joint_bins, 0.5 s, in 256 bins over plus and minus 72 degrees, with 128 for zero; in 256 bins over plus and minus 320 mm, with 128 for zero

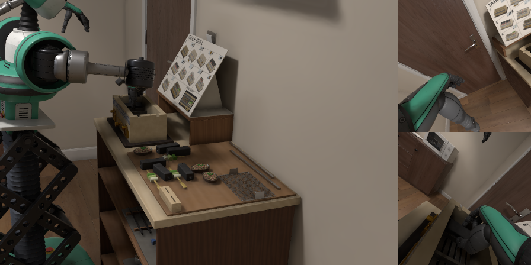R joints 89 25 -103 90 112 -23 -33, 481 117 914, 6 29 -95, 18 94 30, 17, tips 15 25 124, 16 69 126, 7 45 62, -10 43 56, -22 42 50. L joints 78 111 -45 108 104 -78 3, 364 498 1188, 0 0 -100, -100 0 0, 96, tips 15 12 123, 21 -106 124, 4 -106 125, -13 -107 122, -28 -104 102. Torso joints 274. Base. Camera -363 -1726 1525, 51 79 -34, 84 -53 5

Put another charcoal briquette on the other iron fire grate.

107 136 148 130 138 131 102 46 128 127 128 128 128 128 128 128 131 128 128 129 128 127 130 128 128 128 128 128 128 128 255 128 128 128 128 128 128 128 128 128 128 128 128 128 128 128 128 128 128 128
